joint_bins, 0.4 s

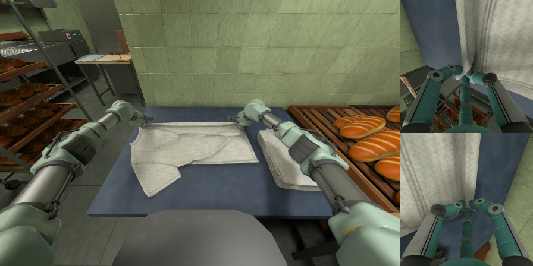R joints 71 24 -69 51 71 -67 75, 777 -253 33, 58 1 -82, 72 -47 51, 3, tips 0 -9 147, 11 7 146, -5 6 148. L joints 73 31 -70 43 80 -61 58, 775 356 32, 57 0 -82, -72 -48 -51, 1, tips 0 4 147, 13 -8 147, -4 -5 149. Torso joints 321. Base. Head 0 42. Camera 111 0 562, 74 0 -67, 0 -100 0

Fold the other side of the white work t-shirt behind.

130 124 129 119 128 132 122 77 128 93 136 161 147 138 89 150 141 130 124 130 117 131 130 117 74 128 169 137 161 109 139 85 104 142 128 128 128 128 128 128
